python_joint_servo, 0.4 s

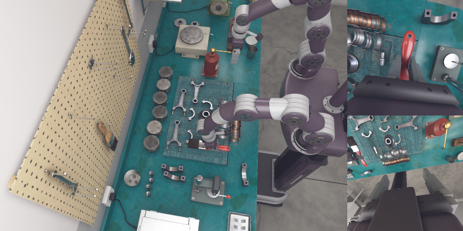R joints 0 14 -6 119 0 54 0, 395 -189 1362, 0 0 -100, 0 -100 0, 94. L joints -3 51 42 62 3 45 1, 418 161 1030, -33 -1 -95, 0 100 -1, 24. Torso joints 989. Camera 494 720 2357, 11 -47 -88, -98 -17 -4
right.servo_j([0.000, 0.243, -0.108, 2.071, 0.000, 0.936, 0.000])
right.gripper.move(0.094)
left.servo_j([-0.059, 0.881, 0.735, 1.075, 0.046, 0.778, 0.024])
left.gripper.move(0.024)
torso.move(0.989)

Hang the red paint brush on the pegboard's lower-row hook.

right.servo_j([0.000, 0.244, -0.108, 2.070, 0.000, 0.936, 0.000])
left.servo_j([-0.062, 0.711, 0.698, 1.133, 0.009, 0.815, -0.244])
left.gripper.move(0.014)
